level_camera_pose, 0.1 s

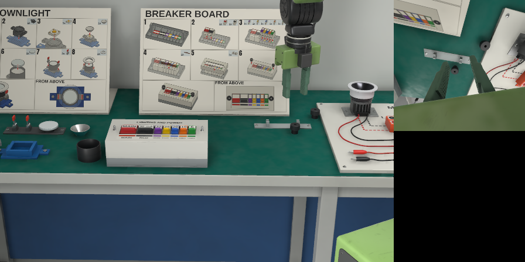R 262 669 1630, 0 100 0, 91 0 41, 44. Base. Camera 744, 0 43 90, 100 0 0
R566667657500600500591500541044 B500500500

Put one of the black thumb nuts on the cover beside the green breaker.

R576671662500600500596500529044
